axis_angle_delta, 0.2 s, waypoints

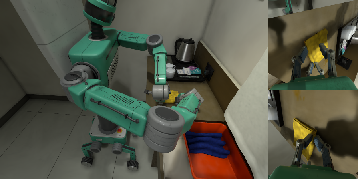R 511 -65 790, -8 64 -77, -1 -77 -64, 7. L 402 -63 817, 14 64 -76, 1 76 64, 38. Base. Camera 287 -686 1400, -7 76 -64, 100 8 -1

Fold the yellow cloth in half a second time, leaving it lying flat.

right position: 0.0 0.0 0.1; rotation: 0.01 -1.00 -0.06 0.1; gripper: 0.5
left position: 0.0 -0.5 2.1; rotation: -0.73 0.20 -0.65 6.1; gripper: 3.5
base: 0.0 0.0 0.0
